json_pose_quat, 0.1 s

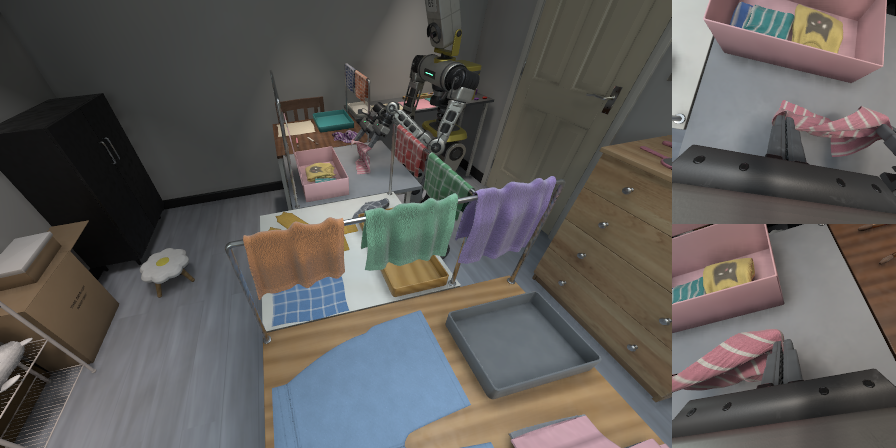R 471 -102 906, 67 -1 -75, -1 -100 0, 2. L 443 91 946, 53 0 -85, 0 -100 0, 1. Base. Camera 885 1452 1583, -12 -76 -64, -98 21 -6
{"right": {"position": [0.471, -0.102, 0.906], "rotation": [0.003, 0.934, -0.002, 0.356], "gripper": 0.002}, "left": {"position": [0.443, 0.091, 0.946], "rotation": [0.001, 0.962, 0.000, 0.275], "gripper": 0.001}, "base": [0.000, 0.000, 0.000]}

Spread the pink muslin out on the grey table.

{"right": {"position": [0.486, -0.105, 0.896], "rotation": [0.004, 0.929, -0.007, 0.369], "gripper": 0.000}, "left": {"position": [0.458, 0.091, 0.937], "rotation": [0.000, 0.961, 0.000, 0.276], "gripper": 0.000}}
